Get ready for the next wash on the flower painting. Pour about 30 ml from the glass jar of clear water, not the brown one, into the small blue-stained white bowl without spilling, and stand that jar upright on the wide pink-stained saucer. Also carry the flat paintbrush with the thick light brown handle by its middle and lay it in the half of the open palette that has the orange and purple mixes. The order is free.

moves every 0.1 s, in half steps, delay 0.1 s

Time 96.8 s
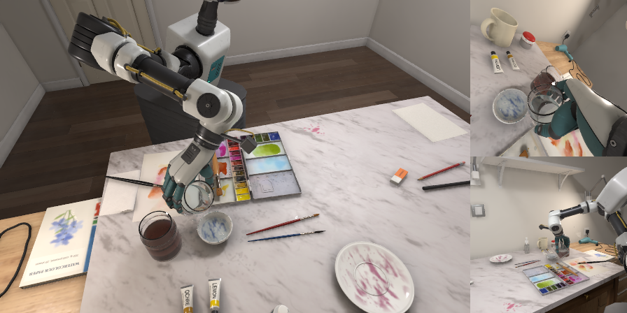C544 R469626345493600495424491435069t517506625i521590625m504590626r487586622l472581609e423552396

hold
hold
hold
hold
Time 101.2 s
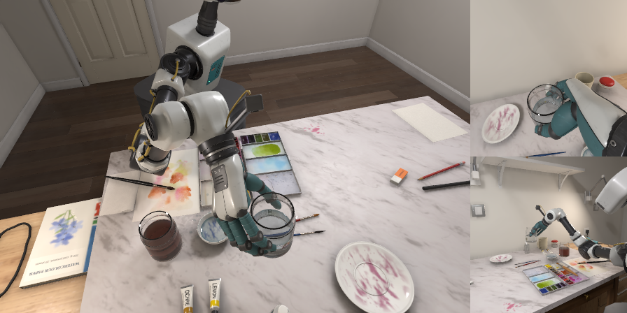C544 R512602311565575485476502403069t516506625i521590625m504590626r487586622l472581609e437620379

R608514463497476500500
R609524472498478499500
R608534479498480499500
R605538486497482498500
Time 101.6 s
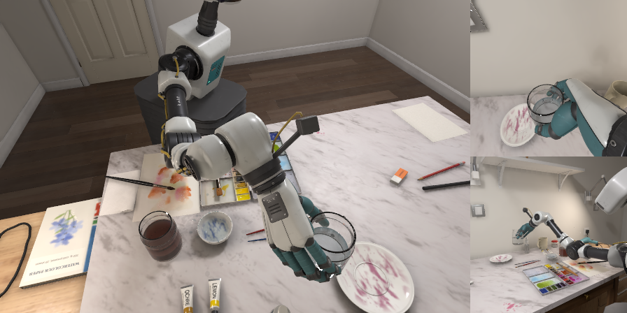C544 R535607303566575497494502400069t516506625i521590625m504590626r487586622l472581609e459617380

R601540496497484498500
R596542502498486499500
R580536507498488499500
R564530511498492499500
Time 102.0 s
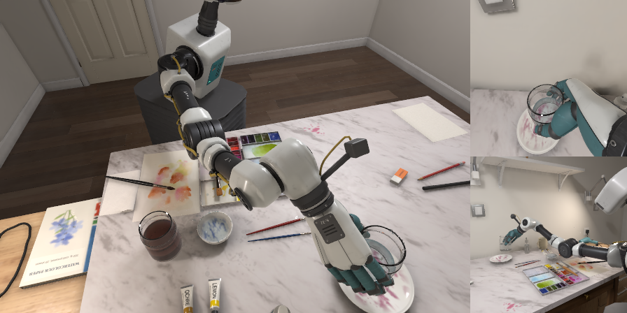C544 R556616303566575505506501400069t516506625i521590625m504590626r487586622l472581609e473611383

R534514508498496499500
R510502507
hold
hold
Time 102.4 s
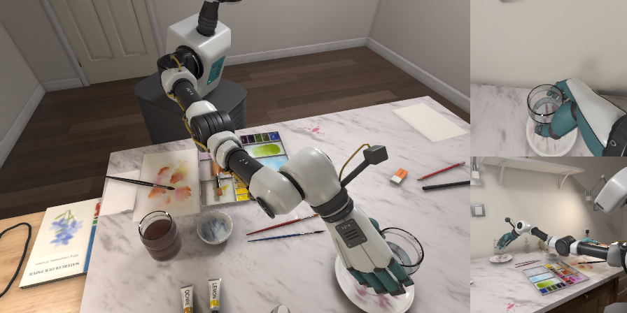C544 R563620304566575507510501400069t516506625i521590625m504590626r487586622l472581609e479606385

hold
hold
hold
hold
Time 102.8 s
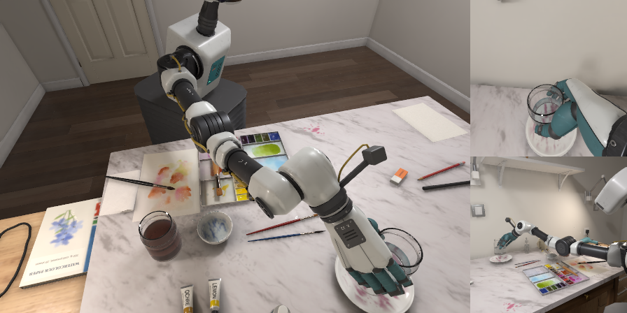C544 R563620304566575506509500400069t516506625i521590625m504590626r487586622l472581609e478607385

R495494506
hold
hold
R495492506
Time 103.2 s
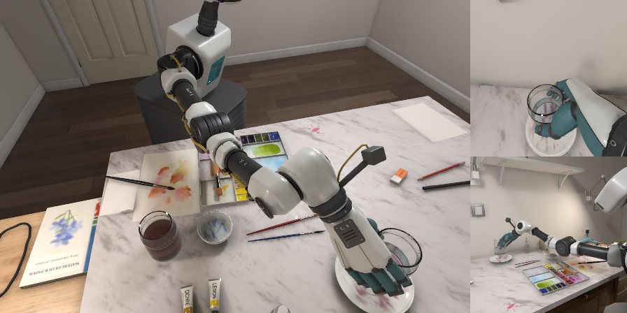C544 R563620304566575506509501400069t516506625i521590625m504590626r487586622l472581609e478607385

hold
Rt503548487i499471496
hold
hold
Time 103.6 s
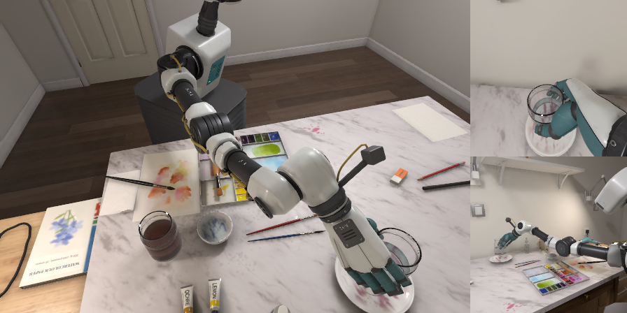C544 R562620304566575506509501400069t516506625i521589625m504590626r487586622l472581609e478607385

hold
hold
hold
hold
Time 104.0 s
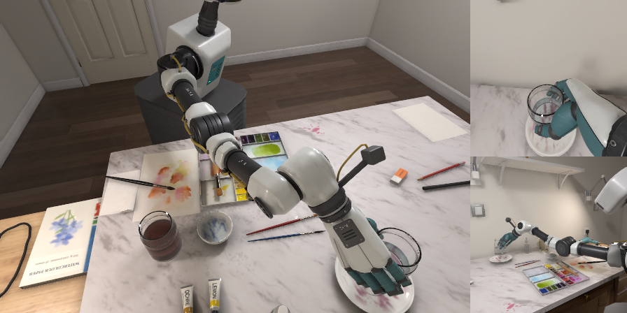C544 R562620304566575506509501400069t516506624i521589625m504590626r487586622l472581609e478607385

hold
hold
hold
hold
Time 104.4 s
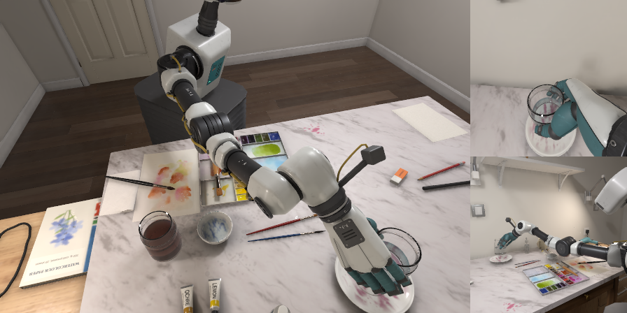C544 R562620304566575506509501400069t516506624i521589625m504590626r487586622l472581609e478607385

hold
hold
hold
hold
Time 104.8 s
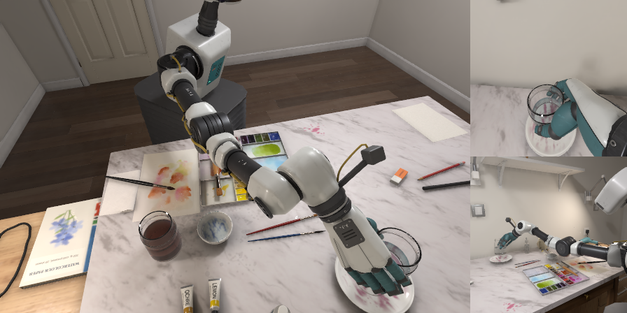C544 R562620304566575506509501400069t516506624i521589625m504590626r487586622l472581609e478607385

hold
hold
hold
hold
